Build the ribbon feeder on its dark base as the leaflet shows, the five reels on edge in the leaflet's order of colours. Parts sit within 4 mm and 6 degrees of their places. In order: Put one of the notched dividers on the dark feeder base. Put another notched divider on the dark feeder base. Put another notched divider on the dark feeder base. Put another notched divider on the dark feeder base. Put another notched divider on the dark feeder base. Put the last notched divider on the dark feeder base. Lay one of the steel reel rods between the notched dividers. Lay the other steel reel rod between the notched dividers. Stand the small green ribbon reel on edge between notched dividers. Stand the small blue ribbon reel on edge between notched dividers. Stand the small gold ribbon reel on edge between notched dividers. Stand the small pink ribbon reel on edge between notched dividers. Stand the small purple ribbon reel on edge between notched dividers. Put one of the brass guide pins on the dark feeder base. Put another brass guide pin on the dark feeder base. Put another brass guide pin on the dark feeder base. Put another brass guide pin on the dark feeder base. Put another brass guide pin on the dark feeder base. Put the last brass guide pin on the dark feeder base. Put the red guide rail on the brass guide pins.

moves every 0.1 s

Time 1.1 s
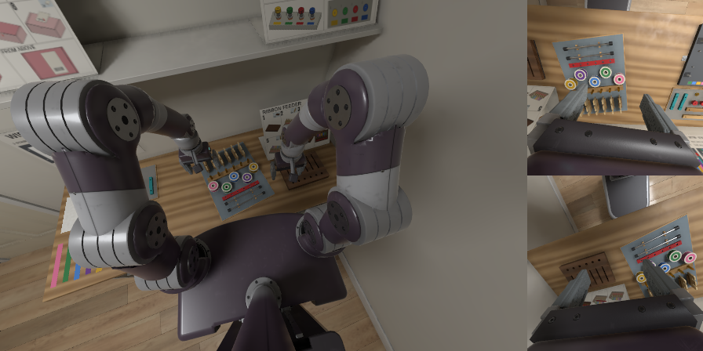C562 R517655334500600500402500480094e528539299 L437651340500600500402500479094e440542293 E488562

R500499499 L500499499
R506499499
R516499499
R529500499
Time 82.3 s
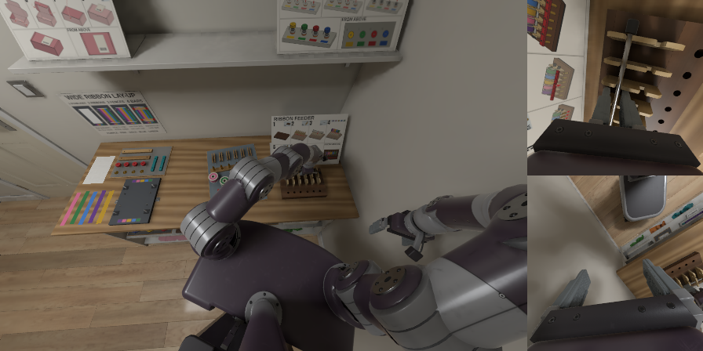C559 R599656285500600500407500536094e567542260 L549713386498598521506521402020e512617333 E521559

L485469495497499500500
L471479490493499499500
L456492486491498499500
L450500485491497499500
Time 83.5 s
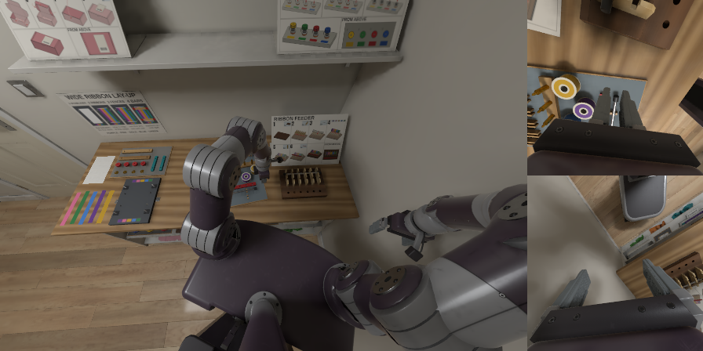C559 R599656285500600500407500536094e567542260 L492708370501600501517501401020e482590337 E521559

L450503486
L449503486500498501500
L450503486499497501500
L451503486499497501500
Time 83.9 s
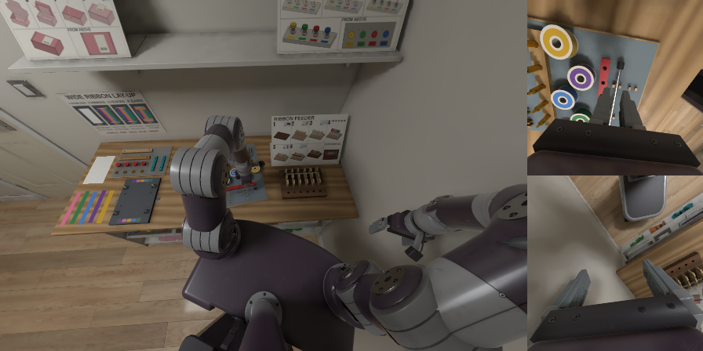C559 R599656285500600500407500536094e567542260 L473709365501600501520501402020e469588337 E521559

L454505486
L468511490500499501500
L483518494
L493518497500499501500
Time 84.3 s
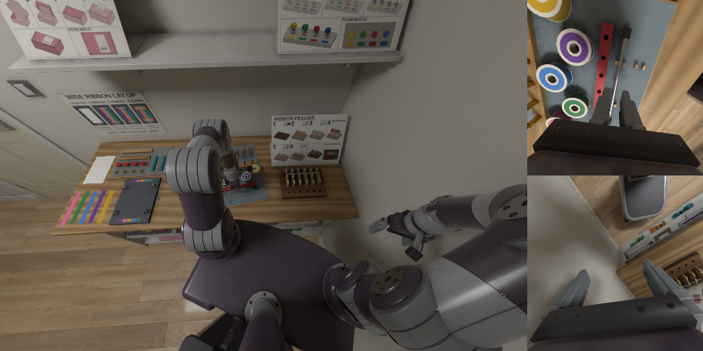C559 R599655285500600500407500536094e568542260 L459715361500600500522500402020e460591338 E521559

L498514499
L500507499
hold
hold
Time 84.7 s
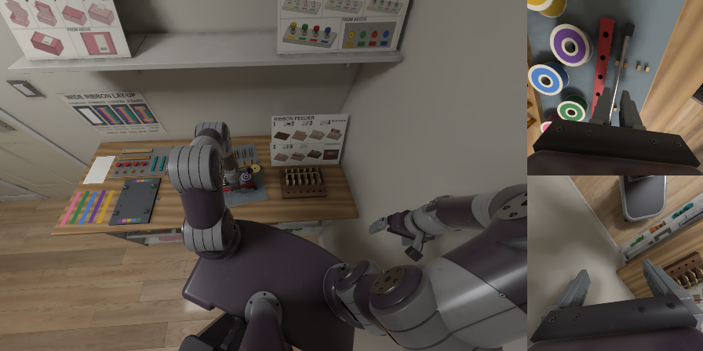C559 R599656285500600500407500536094e567542260 L458719361500600500522500403020e459595339 E521559

hold
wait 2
L500500500
hold
hold
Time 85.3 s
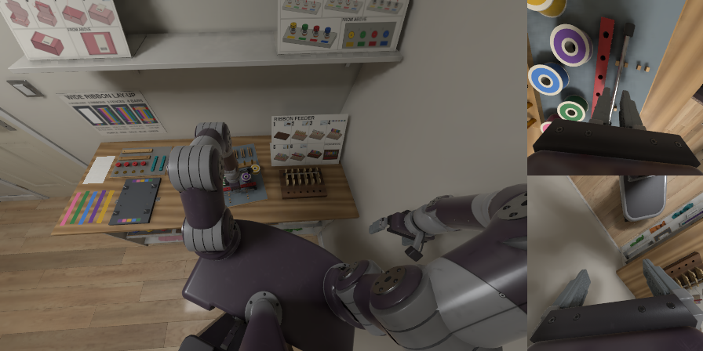C559 R599656285500600500407500536094e567542260 L458719361500600500522500403020e460595339 E521559

L500499499
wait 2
L500509498
L500519498499500500500
L500519499
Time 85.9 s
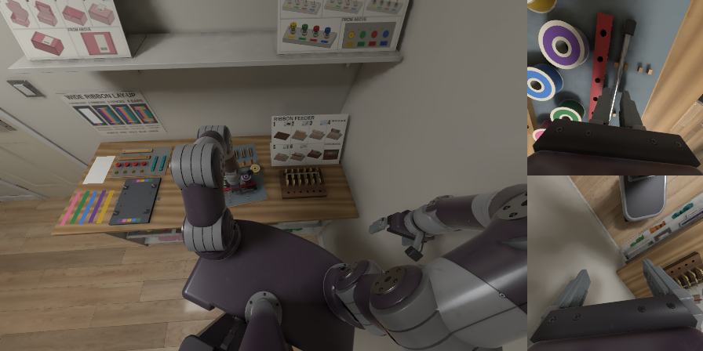C559 R599656285500600500407500536094e567542260 L458723361500600500523500403020e460599341 E521559

L500515499
L500508499
hold
hold
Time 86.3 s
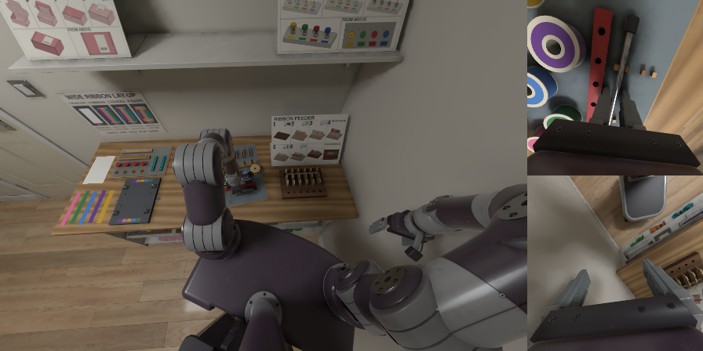C559 R599656285500600500407500536094e567542260 L459727361500600500522500403020e460603342 E521559

hold
L500499499500500500480
hold
hold
hold
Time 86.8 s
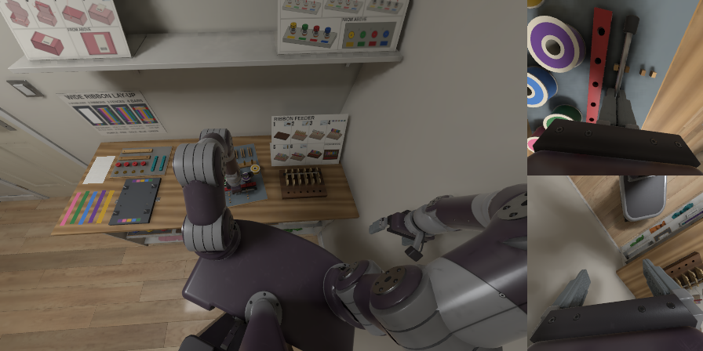C559 R599656285500600500407500536094e567542260 L459727360500600499522500403007e460603341 E521559

L499497500
L500487500
L504477500500501500500
L518474502500503500500
